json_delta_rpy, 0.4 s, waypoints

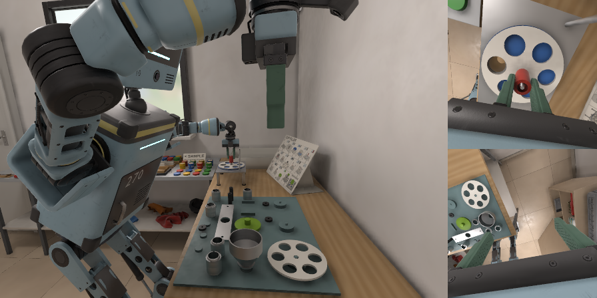R 569 -348 493, 0 0 -100, 0 -100 0, 110. L 308 713 153, 0 0 -100, 99 15 0, 27. Base. Camera 563 -689 517, -21 96 -21, 98 20 -4

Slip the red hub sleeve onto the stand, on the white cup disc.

{"right": {"position": {"x": 0.0, "y": -0.1, "z": 0.3}}, "left": {"position": {"x": 0.1, "y": 0.3, "z": -17.9}, "rotation": {"roll": 0.0, "pitch": -0.1, "yaw": 0.0}, "grip": 0.14}}
